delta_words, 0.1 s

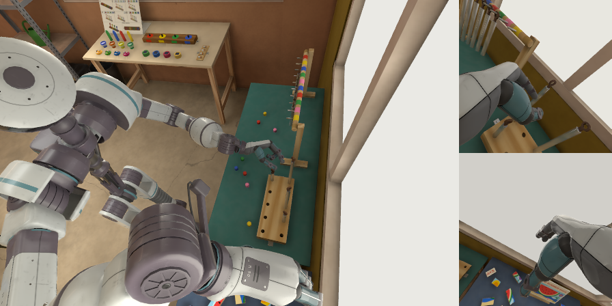R 5 508 49, 0 100 0, 97 0 -26, 119, tips 21 -14 152, 30 130 154, 6 130 155. L 97 1008 579, 61 39 -69, -74 -2 -67, 13, tips 21 -34 153, 23 -82 155, 9 -54 93. Base. Camera 1253, -11 83 54, 99 13 0

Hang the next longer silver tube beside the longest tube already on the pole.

R right 0 tipaway 0t500500500 L right 7 near 65 tipnear 1 cw 13 tipright 1 open 1t500500500i500500500m500500500 B500500500
